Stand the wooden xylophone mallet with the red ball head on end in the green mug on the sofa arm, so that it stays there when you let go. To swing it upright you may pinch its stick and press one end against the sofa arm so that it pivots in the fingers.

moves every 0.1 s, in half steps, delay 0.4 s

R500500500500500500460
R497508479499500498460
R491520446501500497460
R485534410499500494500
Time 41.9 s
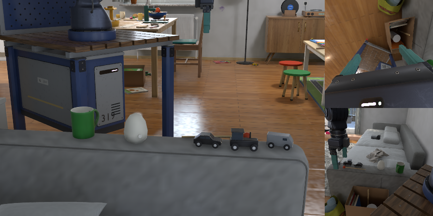C516 R539543653501600501487501401110e485382702

R480544385500500491460
R478548373499500489460
R477548367499500489474
R477550367498498488500
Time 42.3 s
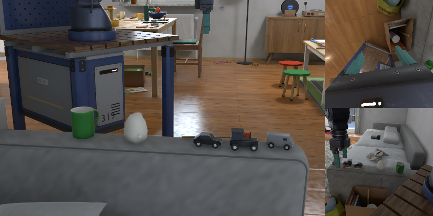C516 R538544649502600501487501401078e486382700

R477550367498498488500
R477552367498498488500
R477550367498500488500
R475552368498500488500
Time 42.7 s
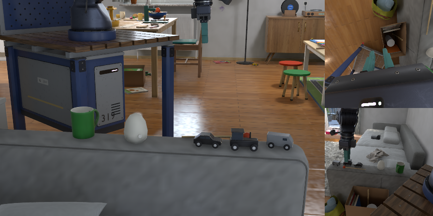C516 R535552629507600500487501401023e492386685

R475552368498500488500
R476556369498500488500
R476556369498500488500
R477562371498500488500
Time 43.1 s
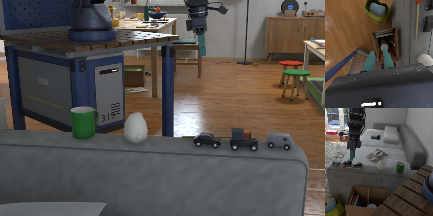C516 R532560608514599500488501401023e494391664

R476564374498500488500
R480570376498498488500
R479574379498498488500
R484584388498500488500
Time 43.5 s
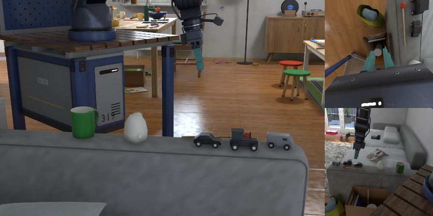C516 R529567591519598499488501401023e492398642

R487594398498500488500
R494598419499500489500
R500596443498500492500
R504574466
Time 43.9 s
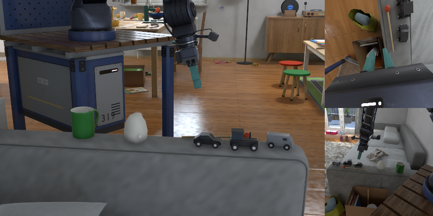C516 R525580569526597498489501401023e486408621

R505544484498500496500
hold
R502506499
hold
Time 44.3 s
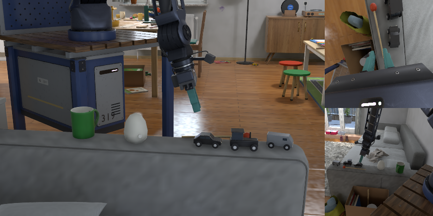C516 R524594556531595497489500401023e480422602

hold
R498504501
R490524503
R484548504
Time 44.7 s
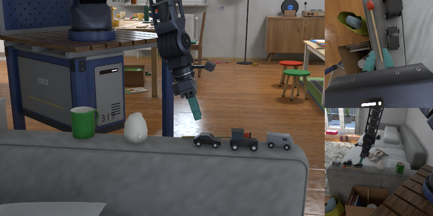C516 R525598555532595497490500401023e477427596

R490566503
R503572501
R513566499
R516556500
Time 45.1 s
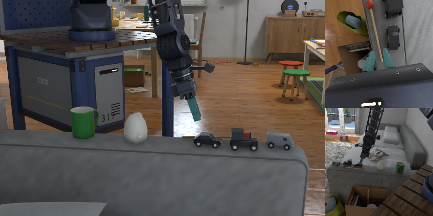C516 R524599555532595497489500401023e476428595

R512536500
hold
hold
hold
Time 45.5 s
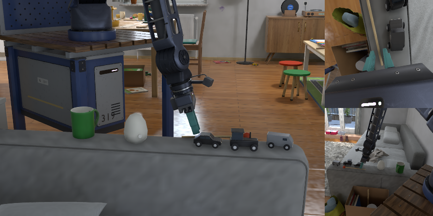C516 R524611555532595497489500401023e472437587

hold
R500500500501500502477
hold
hold
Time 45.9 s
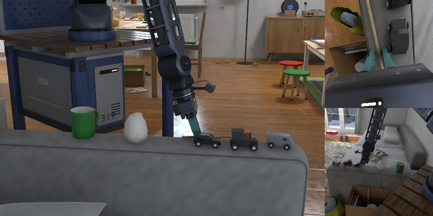C516 R525614555532595497489500401023e472441585

hold
hold
hold
R499492498
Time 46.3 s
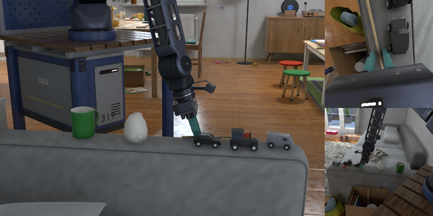C516 R525614555531595497489500401011e473441585

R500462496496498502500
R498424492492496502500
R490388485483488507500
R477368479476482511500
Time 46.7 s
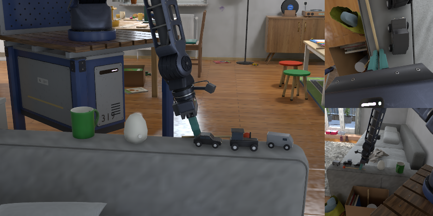C516 R525614555531595497489500401005e474441586

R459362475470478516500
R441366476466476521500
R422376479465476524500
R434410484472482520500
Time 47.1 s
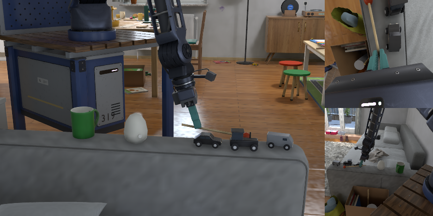C516 R524603554530595493493495400007e476433591

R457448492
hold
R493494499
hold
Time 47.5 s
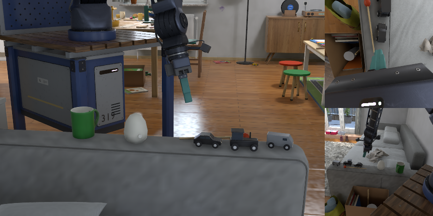C516 R515583550522595479507478403000e477415607

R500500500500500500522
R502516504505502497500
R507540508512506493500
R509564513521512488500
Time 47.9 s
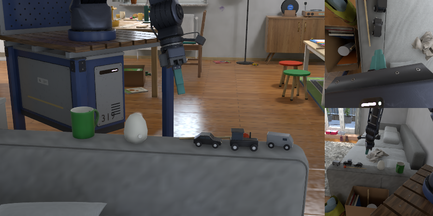C516 R511578549519595475511473404000e476409612

R513576516528516485500
R518582515531518481500
R521582513532518480500
R523580512529514482500
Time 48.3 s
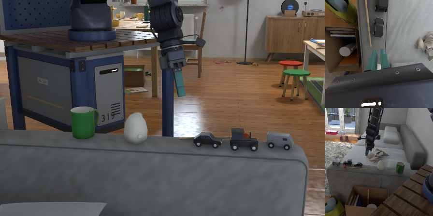C516 R512581550520596478509476403020e476411610

R523574508523510487500
R518556504514506492500
R513534502
hold
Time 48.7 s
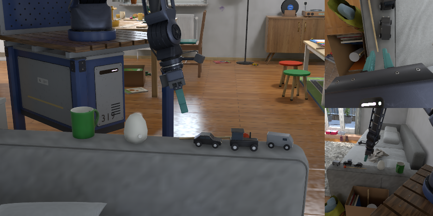C516 R514594552527596491498492400022e473421599

hold
hold
R500504500
R502520499
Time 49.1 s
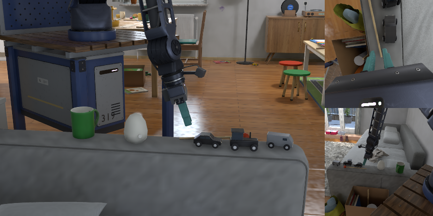C516 R517603553531595498494500400022e472430592

R504538500
R509550500
R509550500
R512544500
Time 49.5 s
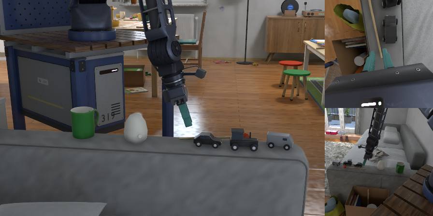C516 R517603553532595498494500400022e472431591

R511534499
R506524499
hold
hold
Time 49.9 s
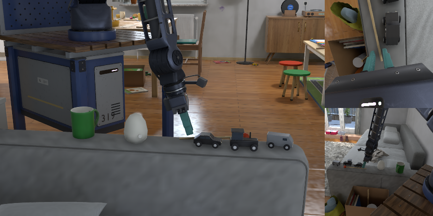C516 R519610553531595498494500400022e471436587

hold
hold
R500500500500502500478
hold
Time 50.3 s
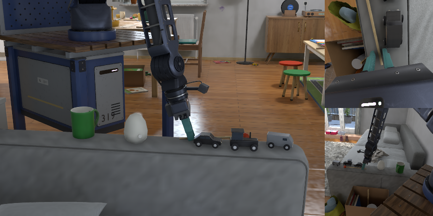C516 R520614553531595498494500400022e471441585

hold
hold
hold
hold
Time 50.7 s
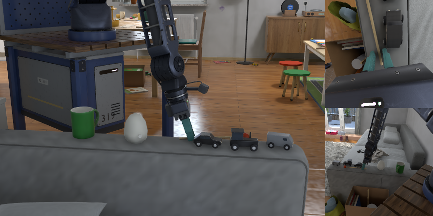C516 R520614553531595498494500400022e471441584

hold
hold
hold
hold
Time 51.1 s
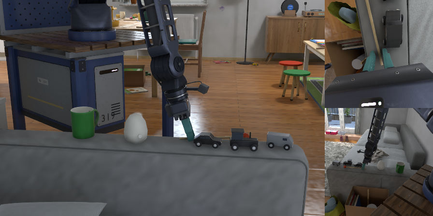C516 R520614553531595498493500400022e471441584

R500494500
R501462497496496500500
R498424492492494502500
R490388485482488505500
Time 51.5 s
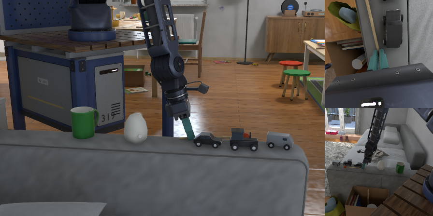C516 R520614553531595498493500400005e471441584

R479368478474484510500
R460362474467480514500
R444364476462478519500
R422374479460478522500
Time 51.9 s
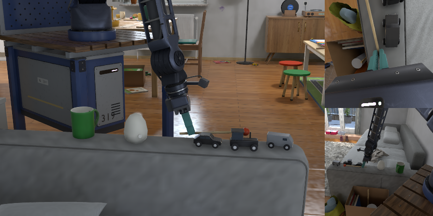C516 R520610552531595497495498400005e471437586

R409384484459478525500
R398396490461480528500
R391406494463482532500
R392414498466482534500
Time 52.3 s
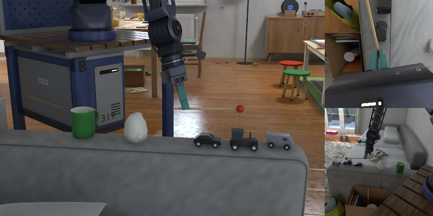C516 R513587548525595483507480402005e469419599

R392422503468484538500
R397428504472484541500
R401434507474486544500
R407438506478486547500e575472595
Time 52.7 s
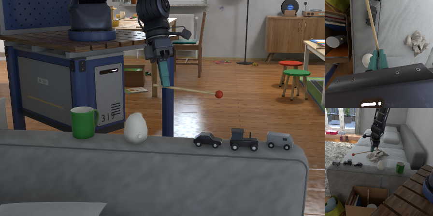C516 R498571547514592465522462410005e463404610

R413438504481486549500e573480587
R421442505486486549500e575488582
R426444502490486549500e578496580
R432450501493486550500e581506572
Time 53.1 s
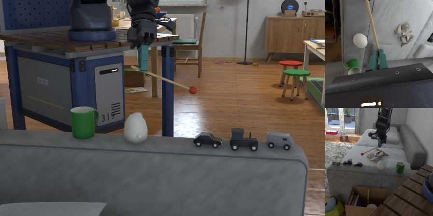C516 R482560547499587451538455419005e467395625

R437454498496484550500e577512560
R441458496500482550500e566514548
R443462492503482551500e553516535
R446468489506480549500
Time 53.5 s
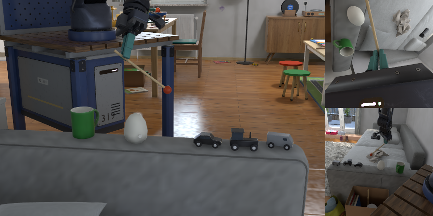C516 R469551548481581444555462426005e478392638

R443478488507480546500
R420488492508480539500
R395498496507484533500
R371510503
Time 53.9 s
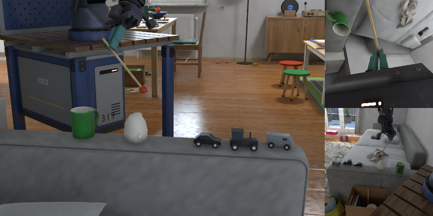C516 R461545547468574441569476431005e488394646

R365524508504494511500
R369534511
R389540511
R424532508
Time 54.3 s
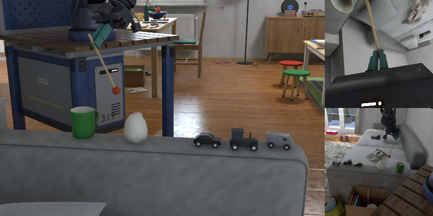C516 R447542546457568440579497439005e491396645

R459520504499500498500
hold
hold
hold
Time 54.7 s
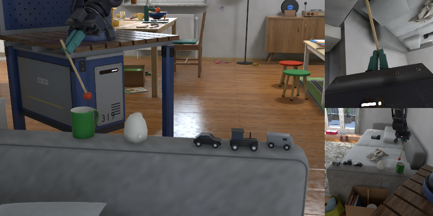C516 R427547547456567440580500441005e481396634

hold
hold
hold
R501536502
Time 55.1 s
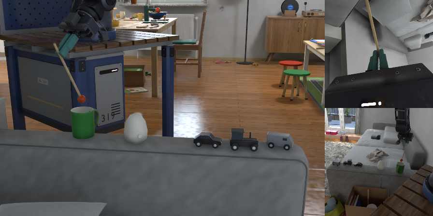C516 R424549547456567440581500441005e476396629

R503574505
R503604505
R507608508
R506594506
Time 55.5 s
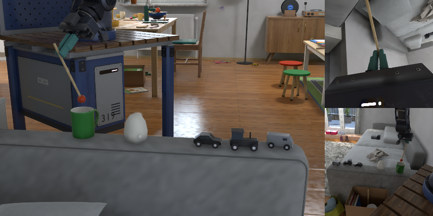C516 R424549547456567440580500441005e476396629

R506578506
R505560504
R502546504
R501528502
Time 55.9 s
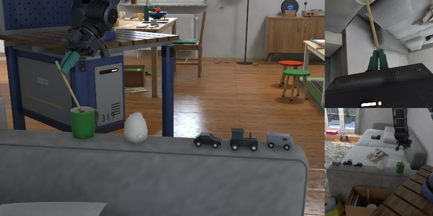C516 R424562548456567440580500440005e479405618

hold
hold
hold
hold
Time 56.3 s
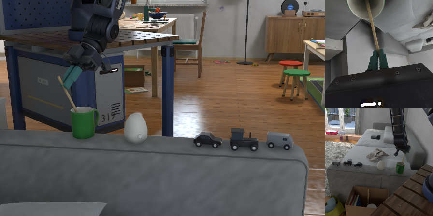C516 R425573549456567440580500441005e481414610

R500500500501500502538
hold
hold
R500500500500500500500
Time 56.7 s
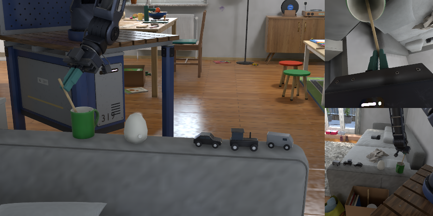C516 R425574549456567440580500441005e481416608

hold
hold
hold
hold
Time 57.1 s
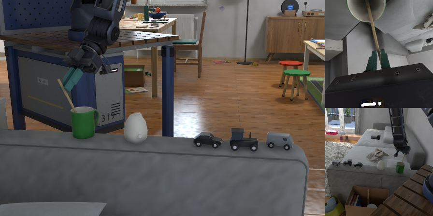C516 R425574549456567440580500441022e482416609

R508484510
R519460526
R530432543
R538410552e504416603
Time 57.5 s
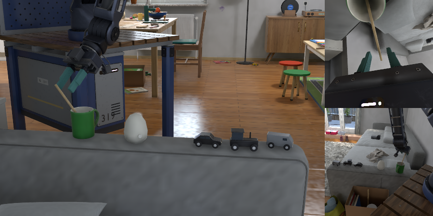C516 R425575549456567440580500441043e482416609

R539402554
R536402549
R528422539
hold
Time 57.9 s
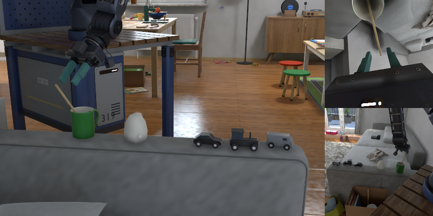C516 R427570552456567440580500441043e483412614

R509478511
hold
hold
hold
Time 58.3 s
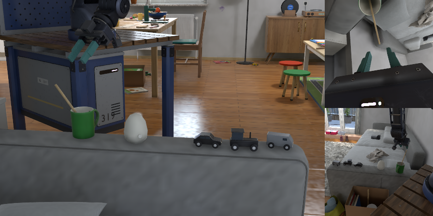C516 R433555560456567440581500441043e482398631

hold
hold
hold
hold
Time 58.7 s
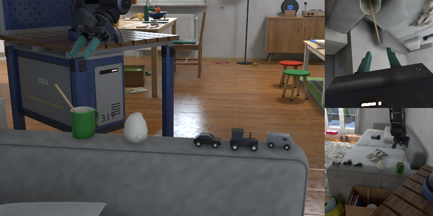C516 R434552561456567440580500441043e482396635

hold
hold
hold
hold
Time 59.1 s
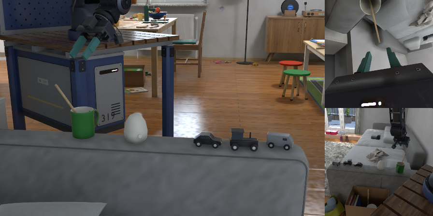C516 R434552561456567440580500441043e482396635

hold
hold
hold
hold
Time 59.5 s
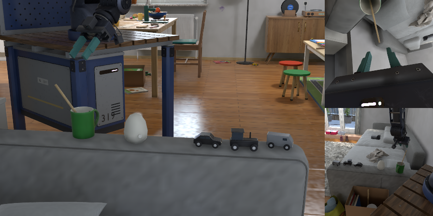C516 R434552561456567440580500441043e482396635

hold
hold
hold
hold
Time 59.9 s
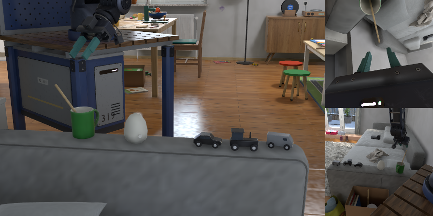C516 R434552561456567440580500441043e482396635

done
